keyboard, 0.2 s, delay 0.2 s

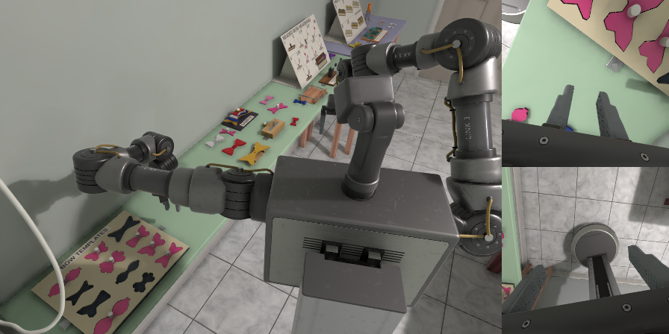R 287 643 894, 0 100 0, 98 0 -19, 110. L -290 946 842, 0 100 -1, -98 0 18, 32. Base. Camera 1953, 0 66 75, 100 0 0

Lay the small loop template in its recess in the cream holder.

L> d36 w28 e2
